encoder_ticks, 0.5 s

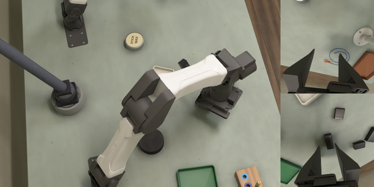R joints 22 32 81 68 90 66, 408 -119 43, -1 0 -100, 71 71 -1, 46. L joints 0 26 72 83 89 3, 398 294 122, -2 -1 -100, -4 100 -1, 75. Camera 177 -701 1324, 3 45 -89, 97 -21 -7
2293,2415,2967,2816,3071,2804,46,2054,2347,2869,2991,3066,2077,75

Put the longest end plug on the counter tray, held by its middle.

2303,2436,2997,2760,3072,2806,46,2054,2347,2869,2991,3066,2077,75
